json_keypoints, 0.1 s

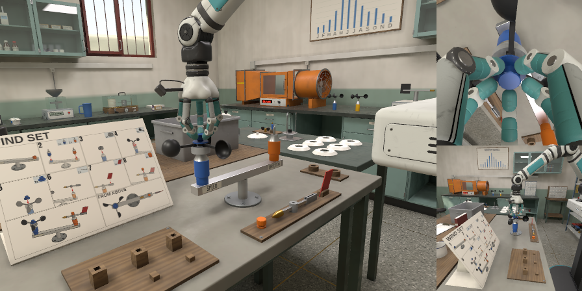R 617 191 242, 0 0 -100, 30 -95 0, 28, tips 0 -22 145, 22 -6 145, 13 18 146, -13 18 145, -21 -6 146. Base. Camera -9 616 380, 77 -60 -22, -62 -79 -3
{"arm": {"points": [616.6, 191.1, 362.3, 609.7, 214.3, 242.3, 624.2, 168.2, 242.3], "thumb": [0.0, -21.9, 145.3], "index": [21.5, -6.5, 145.3], "middle": [13.2, 18.2, 145.9], "ring": [-12.8, 18.0, 145.1], "little": [-21.2, -6.5, 145.9]}, "base": [0.0, 0.0, 0.000]}

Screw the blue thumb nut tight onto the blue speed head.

{"arm": {"points": [617.2, 191.6, 362.1, 600.2, 210.2, 242.1, 634.5, 173.3, 242.1], "thumb": [0.0, -23.9, 146.3], "index": [21.7, -7.1, 145.9], "middle": [13.9, 18.7, 146.1], "ring": [-13.8, 19.0, 146.1], "little": [-21.6, -7.2, 146.3]}, "base": [0.2, 0.0, 0.000]}
